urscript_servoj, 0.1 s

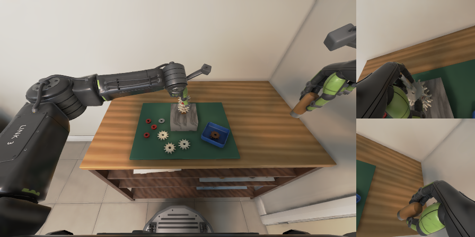R joints 134 82 -98 129 -98 100 -114, 369 -359 1110, 0 1 -100, 91 -41 0, 19, tips 15 28 124, 25 65 126, 6 60 124, -10 43 56, -22 42 51. L joints 89 17 -88 94 51 -80 100, 553 -30 959, 7 -26 -96, -97 -25 0, 24, tips 16 -20 107, 16 -74 107, 6 -45 63, -10 -43 56, -22 -42 51. Torso joints 383. Base. Head 0 49. Camera 100 -1 1349, 66 0 -75, 0 -100 0
servoj([2.3374, 1.4300, -1.7153, 2.2476, -1.7115, 1.7410, -1.9940]) # right
rq_move(203) # right
set_thumb([0.015, 0.028, 0.124]) # right
set_index([0.025, 0.065, 0.126]) # right
set_middle([0.006, 0.060, 0.124]) # right
set_ring([-0.010, 0.043, 0.056]) # right
set_little([-0.022, 0.042, 0.051]) # right
servoj([1.5537, 0.2889, -1.5391, 1.6387, 0.8891, -1.3953, 1.7491]) # left
rq_move(191) # left
set_thumb([0.016, -0.020, 0.107]) # left
set_index([0.016, -0.074, 0.107]) # left
set_middle([0.006, -0.045, 0.063]) # left
set_ring([-0.010, -0.043, 0.056]) # left
set_little([-0.022, -0.042, 0.051]) # left
set_torso([0.383])
set_base([0.000, 0.000, 0.0000])
set_head([-0.0016, 0.8486])

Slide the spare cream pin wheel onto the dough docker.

servoj([2.3375, 1.4296, -1.7151, 2.2462, -1.7116, 1.7409, -1.9948]) # right
rq_move(244) # right
set_thumb([0.019, 0.049, 0.117]) # right
set_index([0.021, 0.047, 0.120]) # right
set_middle([0.006, 0.056, 0.123]) # right
set_little([-0.022, 0.042, 0.050]) # right
servoj([1.5427, 0.2886, -1.5469, 1.6402, 0.8736, -1.3886, 1.7566]) # left
rq_move(231) # left
set_thumb([0.016, -0.021, 0.108]) # left
set_index([0.016, -0.073, 0.109]) # left
set_middle([0.006, -0.045, 0.067]) # left
set_ring([-0.010, -0.042, 0.059]) # left
set_little([-0.022, -0.040, 0.054]) # left
set_base([0.000, 0.000, -0.0002])
set_head([-0.0003, 0.8474])
